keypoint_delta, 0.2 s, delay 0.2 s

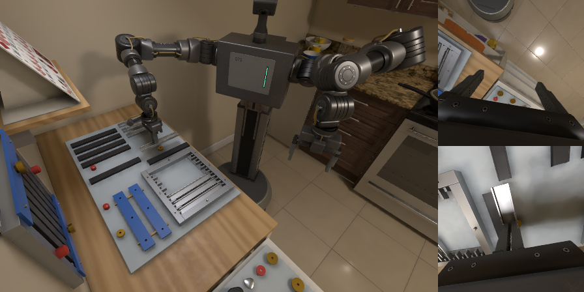R -276 685 793, 4 100 -4, -65 6 76, 4. L 319 501 502, 0 100 0, 91 0 -41, 110. Base. Camera 1621, 3 66 75, 100 -4 0

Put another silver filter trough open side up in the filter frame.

R562501415510497489504500495 L500500500 B500500500
